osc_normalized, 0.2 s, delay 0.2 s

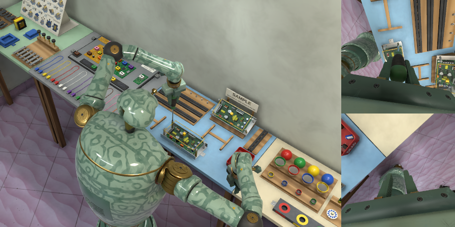R 332 -385 121, 1 0 -100, -47 -88 0, 28. L 502 105 217, 1 0 -100, 90 -43 1, 29. Base. Camera -557 -688 1602, 53 40 -75, 63 -78 2

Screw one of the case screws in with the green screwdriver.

[0.000, 0.000, 0.000, 0.000, 0.000, 0.000, 0.48, -0.001, 0.001, 0.006, -0.004, -0.008, -0.706, 0.65, 0.000, 0.000, 0.000]
